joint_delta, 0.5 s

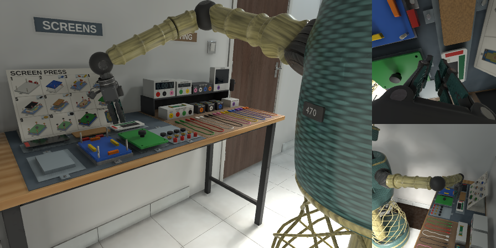R joints 129 62 30 96 -78 -78 16, 666 -583 75, -20 -14 -97, 12 -99 12, 17. Torso joints 622. Base. Camera 487 412 349, -10 -95 -29, -99 10 3

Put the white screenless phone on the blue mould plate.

R455485497419484464159500 B500500500
